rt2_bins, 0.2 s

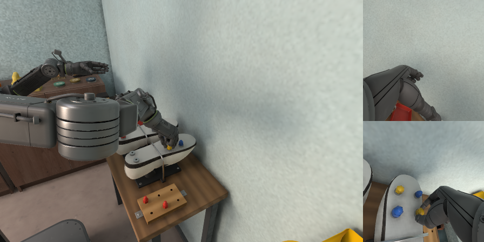R 558 -272 135, 0 0 -100, 77 -64 0, 6, tips 13 27 104, 13 54 105, 6 37 54, -8 34 49, -18 33 44. L 497 203 301, 51 -85 -9, -86 -52 2, 81, tips 13 10 103, 18 -89 104, 3 -89 105, -11 -90 102, -24 -88 86. Base. Camera 238 -736 592, 53 66 -53, 79 -61 3

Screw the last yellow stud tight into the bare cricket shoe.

0 128 128 128 128 127 170 232 128 127 128 128 130 128 128 128 128 128 128 128 128 128 128 128 128 128 128 128 128 0 128 128 128 128 128 128 128 128 128 128 128 128 128 128 128 128 128 128
